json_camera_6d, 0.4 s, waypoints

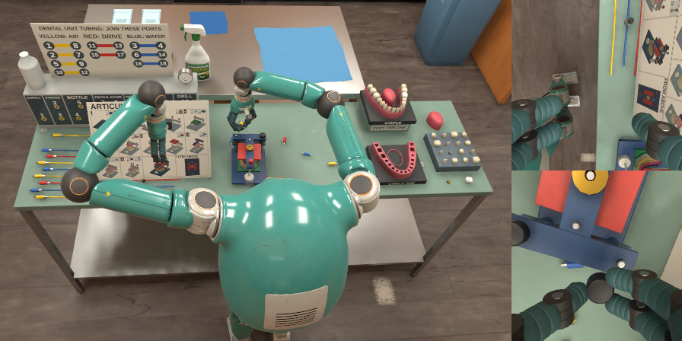R -53 -170 1656, -6 59 81, -92 27 -27, 12, tips 0 -14 145, 12 15 146, -12 14 146. L -290 -65 1364, -6 59 80, -4 -81 59, 53, tips 0 36 145, 12 -34 147, -12 -35 147. Base. Camera 1387, 6 -59 -81
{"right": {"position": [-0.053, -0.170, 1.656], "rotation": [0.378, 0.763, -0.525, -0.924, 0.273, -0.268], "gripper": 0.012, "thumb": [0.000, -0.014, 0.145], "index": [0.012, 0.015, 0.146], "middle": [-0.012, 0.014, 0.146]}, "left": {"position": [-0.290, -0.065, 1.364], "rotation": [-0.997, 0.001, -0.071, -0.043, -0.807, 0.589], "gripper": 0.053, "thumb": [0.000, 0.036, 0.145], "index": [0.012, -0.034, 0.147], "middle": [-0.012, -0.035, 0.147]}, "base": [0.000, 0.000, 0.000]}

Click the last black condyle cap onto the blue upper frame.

{"right": {"position": [-0.070, -0.149, 1.657], "rotation": [0.378, 0.762, -0.526, -0.924, 0.271, -0.271], "gripper": 0.000, "thumb": [0.000, -0.003, 0.141], "index": [0.012, 0.005, 0.142], "middle": [-0.012, 0.006, 0.143]}, "left": {"position": [-0.290, -0.065, 1.364], "rotation": [-0.997, 0.001, -0.071, -0.043, -0.807, 0.589], "gripper": 0.053, "thumb": [0.000, 0.036, 0.145], "index": [0.012, -0.035, 0.147], "middle": [-0.012, -0.035, 0.147]}, "base": [0.000, 0.000, 0.000]}
